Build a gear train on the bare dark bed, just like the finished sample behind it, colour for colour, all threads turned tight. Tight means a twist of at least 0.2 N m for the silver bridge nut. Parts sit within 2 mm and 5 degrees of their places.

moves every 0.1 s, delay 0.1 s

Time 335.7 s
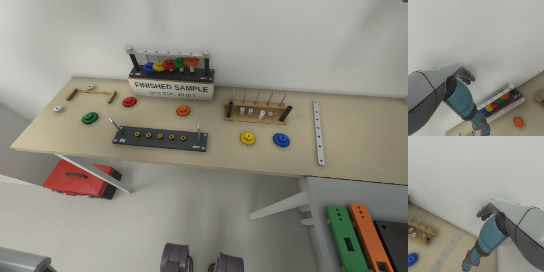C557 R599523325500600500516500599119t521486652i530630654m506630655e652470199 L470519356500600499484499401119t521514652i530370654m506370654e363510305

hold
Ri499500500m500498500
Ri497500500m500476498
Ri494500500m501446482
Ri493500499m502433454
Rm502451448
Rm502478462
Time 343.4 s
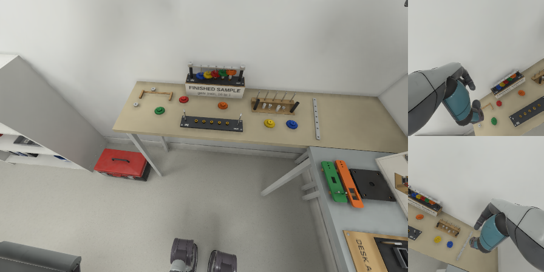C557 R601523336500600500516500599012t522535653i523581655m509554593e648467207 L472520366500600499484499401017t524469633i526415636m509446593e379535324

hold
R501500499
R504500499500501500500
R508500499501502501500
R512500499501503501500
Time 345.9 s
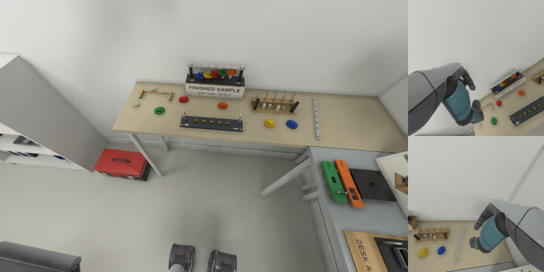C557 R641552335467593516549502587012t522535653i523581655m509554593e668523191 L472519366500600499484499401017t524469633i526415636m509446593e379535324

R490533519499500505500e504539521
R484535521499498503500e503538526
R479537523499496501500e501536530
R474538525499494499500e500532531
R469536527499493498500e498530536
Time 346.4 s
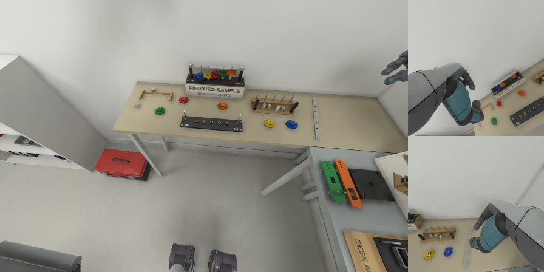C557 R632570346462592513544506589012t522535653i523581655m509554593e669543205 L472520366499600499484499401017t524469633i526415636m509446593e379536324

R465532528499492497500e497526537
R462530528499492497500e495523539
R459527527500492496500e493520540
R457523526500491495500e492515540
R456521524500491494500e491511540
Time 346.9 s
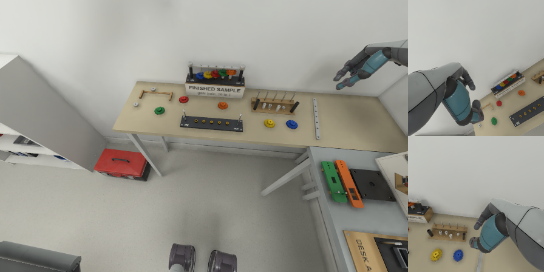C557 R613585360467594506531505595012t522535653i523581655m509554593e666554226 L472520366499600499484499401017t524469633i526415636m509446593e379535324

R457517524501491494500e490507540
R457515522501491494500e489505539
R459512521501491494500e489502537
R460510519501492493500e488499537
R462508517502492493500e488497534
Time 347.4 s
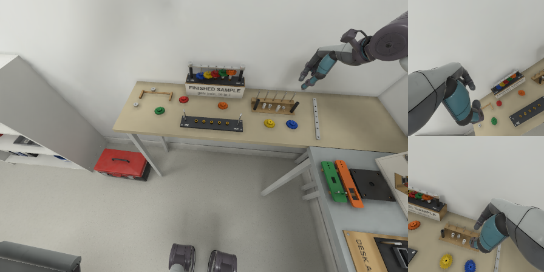C557 R590593372479598502514501599012t522535653i523581655m509554593e661556246 L472520366499600499484499401017t524469633i526415636m509446593e379535324

R464507515502492493500e488496531
R468505513502492493500e488495529
R470504511501493493500e488494528
R473504510501494493500e489493525
R476502509502495494500e490493521
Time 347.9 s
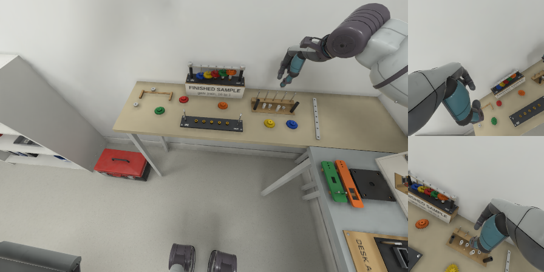C557 R576595378490599502503498600012t522535653i523581655m509554593e655553261 L472520366499600499484499401017t524469633i526415636m509446593e379535324

R480501508502495494500e491492518
R482501506501495495500e492493516
R486501505501496496500e493495513
R488502504501497497500e495496510
R492500503501498497500e496495508
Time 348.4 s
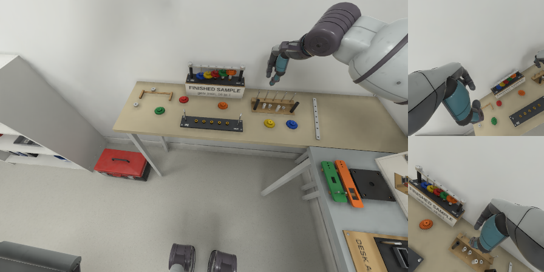C557 R568596382498600504495496600012t522535653i523581655m509554593e651550269 L472520366500600499484499401017t524469633i526415636m509446593e379536324

R495500502e497498505
R497499501e499498502
hold
hold
hold
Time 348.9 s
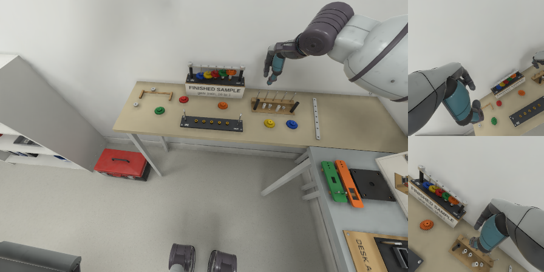C557 R566596382500600504494496600012t522535653i523581655m509554593e650549271 L472520366500600499484499401017t524469633i526415636m509446593e379536324

R499513499 L488506497e480495486
R498527497500499500500 L475513496e460488470
R497538495 L464524498500499500500e449488458
R496538495501499500500 L461533501e452502457
R498537496 L461540504500499499500e459514459
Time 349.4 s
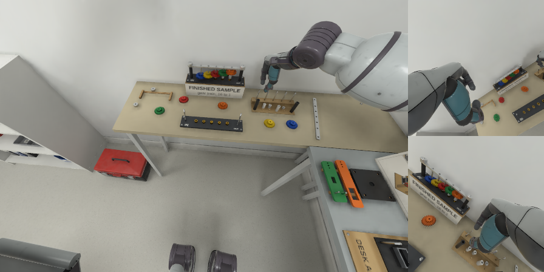C557 R565609381499600504493496600012t522535653i523581655m509554593e650554270 L460528366499600499485499401017t524469633i526415636m509446593e362533310

R499531497 L462542506
R500516500 L463541506
L462540505500499500500
L462540504
R500499499 L462540504501499500500
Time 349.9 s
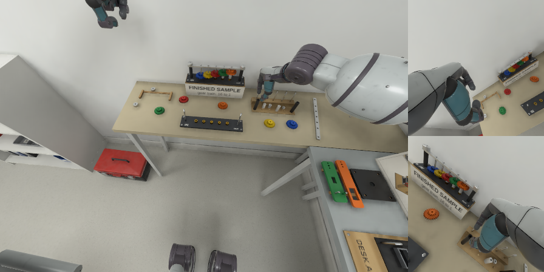C557 R565617380499600505493495600012t522535653i523581655m509554593e650558269 L439552369499600499486499401017t524469633i526415636m509446593e345540290

L462540505
L462540505500499500500
L462540505
L462540505501499500500
L462540505
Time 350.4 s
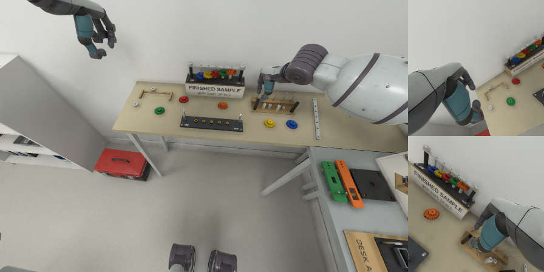C557 R565617380499600505493495600012t522535653i523581655m509554593e650558269 L421570371499600500487499401017t524469633i526415636m509446593e334541269

L463540505500499499500
L464539505500499499500
L465537505501499500500
L471531504
L477524503
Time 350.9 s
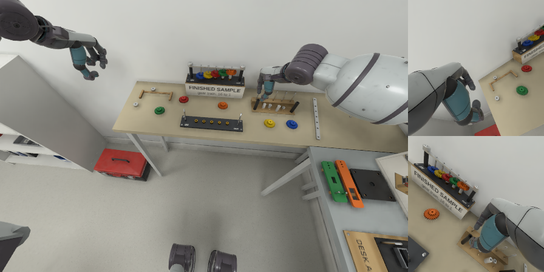C557 R565617380499600505493495600012t522535653i523581655m509554593e650558269 L403589374500600500488500401017t524469633i526415636m509446593e330537256

L488514501500499500500
hold
hold
hold
L500500500
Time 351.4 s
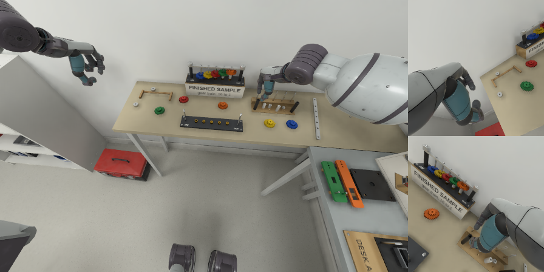C557 R565617380499600505493495600012t522535653i523581655m509554593e650558269 L400593375500600500489500401017t524469633i526415636m509446593e329537254

R499506500
R498515500
R498521499
R499520499
R500514500
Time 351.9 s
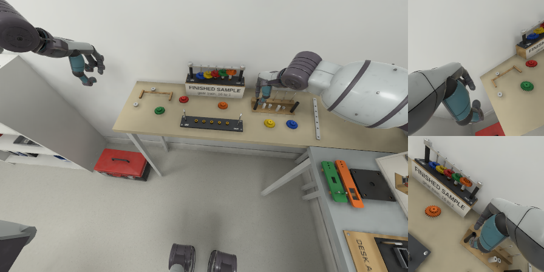C557 R564623380499600505493495600012t522535653i523581655m509554593e649561269 L400593374500600500489500401017t524469633i526415636m509446593e329537254

hold
hold
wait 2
Rt500502500i500499500
Rt500505500i500496500
hold
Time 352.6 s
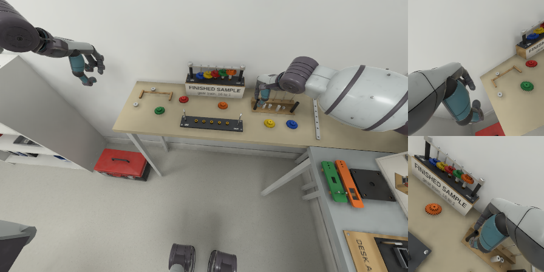C557 R564625380499600505493495600010t522537653i523580655m509554593e649562269 L400593375500600500489500401017t524469633i526415636m509446593e329537254

Rt500504500i500496500
Rt500504500i501495500
Rt500504500
Rt500504500i501495500
Rt500502499i500498499
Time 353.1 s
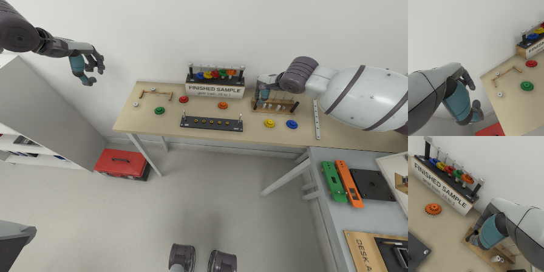C557 R564625380499600505493495600002t522542654i524574655m509554593e649562269 L400593375500600500489500401017t524469633i526415636m509446593e329537255

Rt500505498i500495498m500500497
Rt501506498i501494498m500499496
R500499500t500507498i501493498
R500494500m500500496
R498487500m500500496e501491502
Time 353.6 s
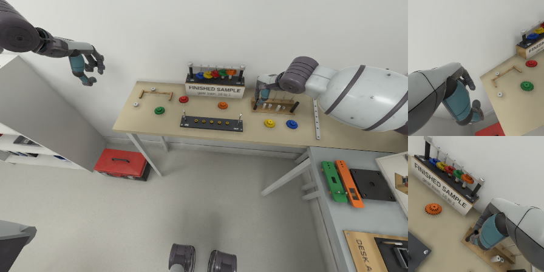C557 R564624380499600505493495600001t522542653i524573655m509554589e649562269 L400593374500600500489500401017t524469633i526415636m509446593e329537254

R490481498m500500496
R478478495500501499500m500500496
R464480492500502499500
R453482491500503500500m500500496e482500525 L499500500
R448485489500503500500e478501529
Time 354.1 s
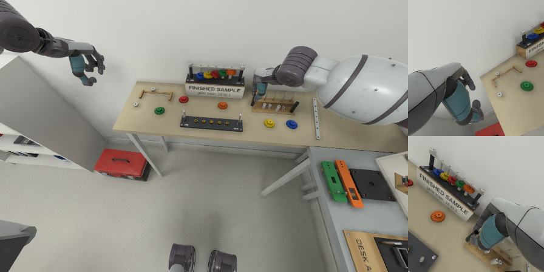C557 R551615377500600505495495600001t521542653i524573655m509554583e644560276 L400593375500600500489500401017t524469633i526415636m509446593e329537255

R447486489500503500500m500501497e474501531
R447488488500503500500e471503532
R447486489500503499500e469502533
R447488487499503499500m500501498e465502534
R447487488500503500500e463501533
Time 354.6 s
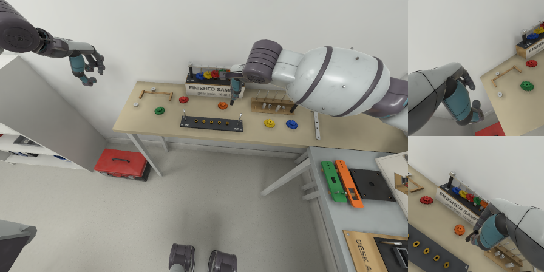C557 R527609372500600505500495600002t521542653i524573655m509555580e630561292 L400593375500600500489500401017t524469633i526415636m509446593e329537255

R447487489500503500500e461500532
R447487488500503500500e458500532
R447487488500503500500e455498531
R447489488499503499500e453498530
R448489489500503499500e452498527
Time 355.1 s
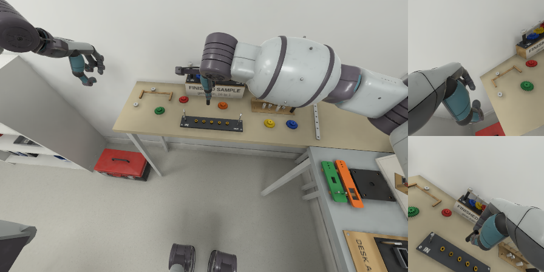C557 R497601365500600505507495600002t521542653i524573655m509556578e608561308 L400593375500600500489500401017t524469633i526415636m509446593e329537255

R451492489500502500500e453500523
R460498491500502500500e462502517
R471504493
R485504496
R495502498
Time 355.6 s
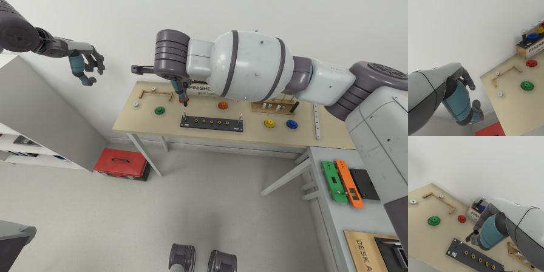C557 R479600361501600505510495599002t521542653i524573655m509556578e591562316 L400593374500600500489500401017t524469633i526415636m509446593e329537254

hold
hold
R501504499
R502509498501500501500
R502511499
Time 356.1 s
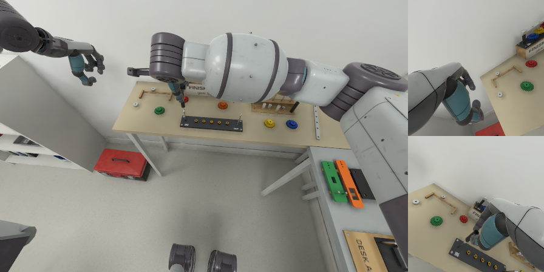C557 R479602361501600505510495599002t521542653i524573655m509556578e591563316 L400593374500600500489500401017t524469633i526415636m509446593e329537254

R501509500
R500505500t502506498
hold
hold
R500511500
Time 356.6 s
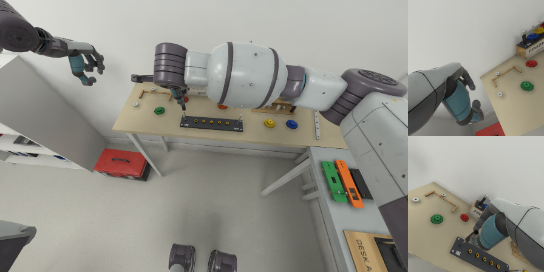C557 R479605361500600506510494599002t523543653i524573655m509556578e592565315 L400593374500600500489500401017t524469633i526415636m509446593e329536254

R500521500e500508497
R500529500e501511496
R500529500
R500530499
R500527499
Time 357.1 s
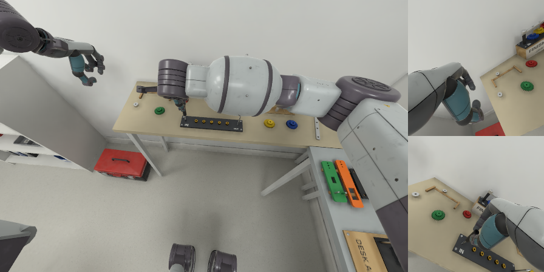C557 R479617361500600506510494599002t523542652i524573655m509556578e592571313 L400593375500600500489500401017t524469633i526415636m509446593e329537254

R500522500
R500516500e500505498
R500508500t500506499
R500503500
hold
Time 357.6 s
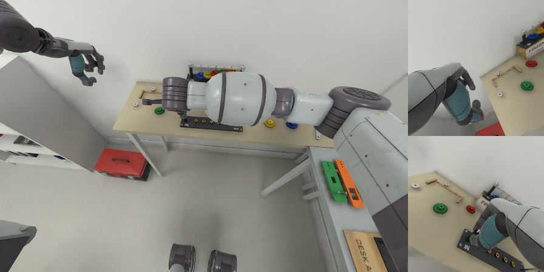C557 R479625361500600506510494599002t522542653i524573655m509556578e592574312 L400593375500600500489500401017t524469633i526415636m509446593e329537254

hold
Rt500505499i501496499
Rt500502500i500499500
Rt500499500i500501500
hold
Rt500499500i500501500
Rt500499500
